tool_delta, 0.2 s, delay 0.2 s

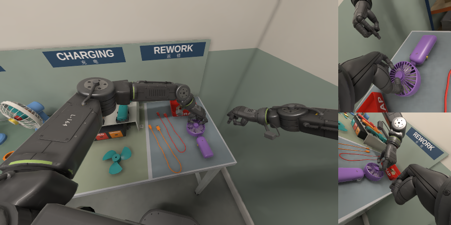R 270 414 345, -24 95 22, -68 -32 65, 0, tips 18 37 68, 15 40 104, 5 36 62, -8 33 56, -19 33 50. L 137 470 383, 0 100 0, -99 0 14, 17, tips 15 -19 89, 15 -58 90, 5 -38 53, -9 -36 47, -18 -35 43. Base. Camera 530, 0 71 70, 100 0 0

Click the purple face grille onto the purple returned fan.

R500500500t500500500i500501501m500500500r500500500l500500500 L499558434500500500516t498510502i498488502m500500509r500502506l500501504 B500500500
